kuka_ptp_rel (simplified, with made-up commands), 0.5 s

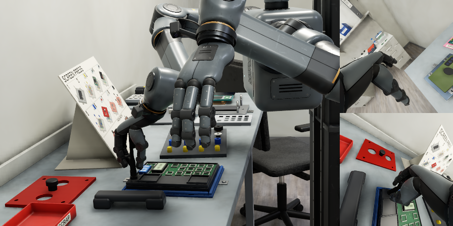R joints 107 -4 -94 84 82 -96 146, 436 210 71, -1 -1 -100, 77 -63 0, 24, tips 17 27 124, 25 68 125, 6 67 125, -13 40 62. L joints -42 61 64 134 53 -105 61, 283 598 248, -2 2 -100, -39 -92 -1, 96, tips 17 13 122, 29 -106 123, 6 -107 125, -18 -107 121. Torso joints 639. Base. Camera 297 1381 460, 4 -97 -23, -100 -2 -6

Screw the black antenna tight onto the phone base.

R: PTP_REL {A1 0.49, A2 7.17, A3 -2.50, A4 11.68, A5 -9.89, A6 9.48, A7 -11.88}
R: GRIP(25.0)
R: SET_ring({ring_x 0.1, ring_y 1.2, ring_z 1.3})
L: PTP_REL {A1 0.01, A2 0.05, A3 0.00, A4 0.09, A5 0.01, A6 -0.08, A7 0.09}
